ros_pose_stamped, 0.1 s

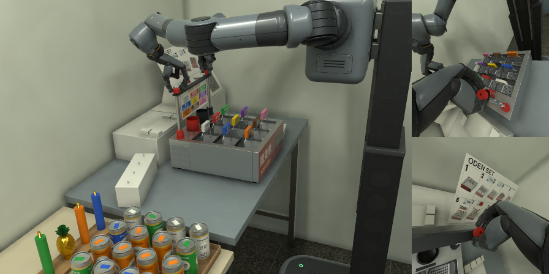R 595 -207 326, -1 -1 -100, 77 -64 0, 26, tips 17 23 124, 25 65 124, 6 67 125, -13 42 57. L 597 64 328, 0 0 -100, 61 79 0, 27, tips 15 -25 123, 25 -68 124, 6 -68 123, -14 -43 56. Base. Camera -80 1285 741, 39 -83 -40, -91 -40 -5
right_pose: {position: {x: 0.5951, y: -0.2068, z: 0.3260}, orientation: {x: 0.906, y: 0.423, z: -0.006, w: 0.001}}
right_gripper: {position: 0.0262}
right_thumb: {thumb_x: 0.0166, thumb_y: 0.0233, thumb_z: 0.1239}
right_index: {index_x: 0.0251, index_y: 0.0650, index_z: 0.1245}
right_middle: {middle_x: 0.0056, middle_y: 0.0669, middle_z: 0.1247}
right_ring: {ring_x: -0.0135, ring_y: 0.0423, ring_z: 0.0571}
left_pose: {position: {x: 0.5967, y: 0.0637, z: 0.3281}, orientation: {x: 0.322, y: 0.947, z: 0.001, w: 0.002}}
left_gripper: {position: 0.0268}
left_thumb: {thumb_x: 0.0153, thumb_y: -0.0250, thumb_z: 0.1227}
left_index: {index_x: 0.0255, index_y: -0.0683, index_z: 0.1242}
left_middle: {middle_x: 0.0056, middle_y: -0.0683, middle_z: 0.1234}
left_ring: {ring_x: -0.0136, ring_y: -0.0430, ring_z: 0.0564}
base: {forward: 0.0000, left: 0.0000, turn_left: 0.000}

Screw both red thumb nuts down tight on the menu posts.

right_pose: {position: {x: 0.5937, y: -0.2067, z: 0.3294}, orientation: {x: 0.796, y: 0.605, z: -0.006, w: 0.002}}
right_gripper: {position: 0.0350}
right_thumb: {thumb_x: 0.0169, thumb_y: 0.0196, thumb_z: 0.1229}
right_index: {index_x: 0.0260, index_y: 0.0713, index_z: 0.1245}
right_middle: {middle_x: 0.0056, middle_y: 0.0718, middle_z: 0.1247}
right_ring: {ring_x: -0.0135, ring_y: 0.0411, ring_z: 0.0625}
left_pose: {position: {x: 0.5959, y: 0.0641, z: 0.3318}, orientation: {x: 0.073, y: 0.997, z: 0.001, w: 0.001}}
left_gripper: {position: 0.0322}
left_thumb: {thumb_x: 0.0163, thumb_y: -0.0214, thumb_z: 0.1226}
left_index: {index_x: 0.0253, index_y: -0.0700, index_z: 0.1242}
left_middle: {middle_x: 0.0056, middle_y: -0.0708, middle_z: 0.1244}
left_ring: {ring_x: -0.0136, ring_y: -0.0418, ring_z: 0.0617}
base: {forward: 0.0001, left: 0.0000, turn_left: 0.000}
